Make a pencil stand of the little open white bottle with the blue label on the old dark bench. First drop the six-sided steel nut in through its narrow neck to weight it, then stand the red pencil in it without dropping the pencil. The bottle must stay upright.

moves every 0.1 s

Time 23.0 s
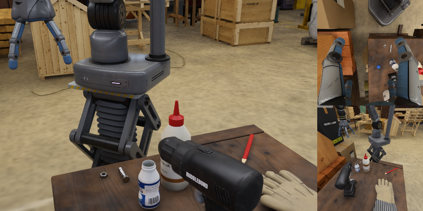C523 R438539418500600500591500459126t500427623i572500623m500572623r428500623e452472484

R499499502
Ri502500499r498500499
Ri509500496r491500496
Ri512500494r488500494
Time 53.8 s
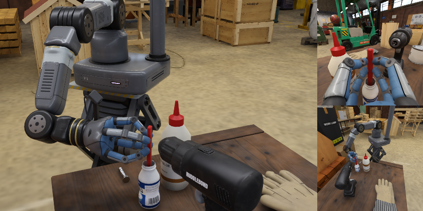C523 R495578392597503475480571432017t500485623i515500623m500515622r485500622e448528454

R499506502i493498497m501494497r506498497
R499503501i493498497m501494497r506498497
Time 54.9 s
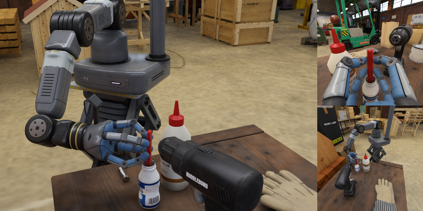C523 R495580392597502475481571432025t500480623i519500623m500519622r481500622e447530454

Rm500508500
R500499501t500495500i505500500r495500500
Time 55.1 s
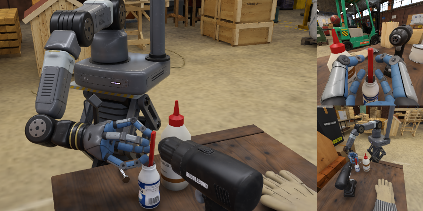C523 R495580392597502475481571432037t500474623i525500623m500525622r475500623e447530454

R499499502t500495500i505500500m500505500r495500500
R492498503m500504501r496500501
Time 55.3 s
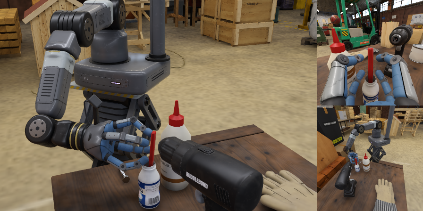C523 R494580392597502475481571432042t500472623i527500623m500527622r473500623e447531454

R484497505t500494501i507500501m500507501r493500501
R477495507t500495500
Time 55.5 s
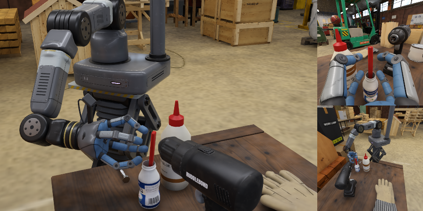C523 R490580393597502475481571432048t500469623i530500623m500531623r470500623e445530455

R474492508t500495500i506500500m500506500r494500500
R474485507t500491500i509500500m500509500r491500500
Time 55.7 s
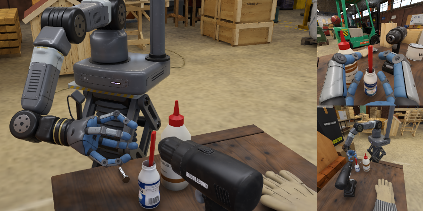C523 R484578395597502475481571432055t500466623i533500623m500534623r466500623e442528456

R476479507t500495500i506500500m500505500r495500500
R478477507t500491500i510500500m500510500r490500500
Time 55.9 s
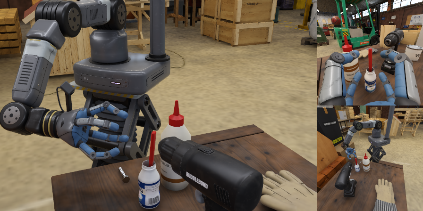C523 R479573396597502475480571432063t500461623i538500623m500538623r462500623e439525457

R481478506t500496500i506500500m500505500r494500500
R487483504t500493500i508500500m500508500r492500500
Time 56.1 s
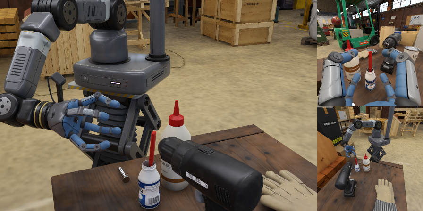C523 R475569397597503475480571432071t500457623i543500623m500542623r458500623e437520458

R492489503i505500500
R496494502
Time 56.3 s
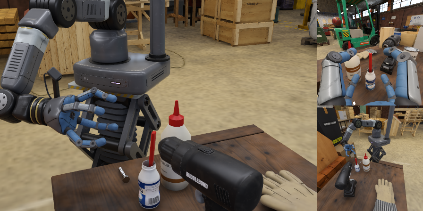C523 R474567397597502475481571432078t500454623i546500623m500546623r454500624e436519458

hold
hold
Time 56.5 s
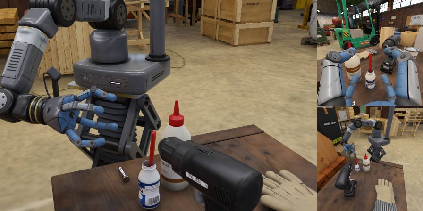C523 R474567397597502475481571432080t500453623i547500623m500547623r454500623e436519459

hold
hold
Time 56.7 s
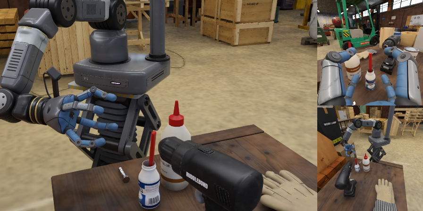C523 R474567397597502475481571432080t500453623i547500623m500547623r454500623e436519458

hold
hold
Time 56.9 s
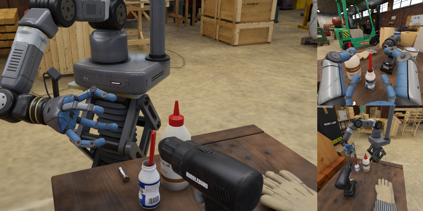C523 R474567397597502475481571432080t500453623i547500623m500547623r454500623e436519458

hold
hold
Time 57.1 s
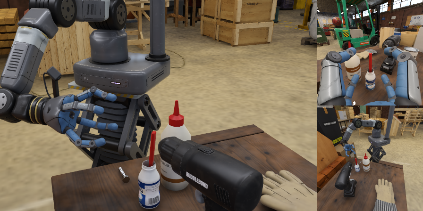C523 R474567397597502475481571432080t500453623i547500623m500547623r454500623e436519458

done
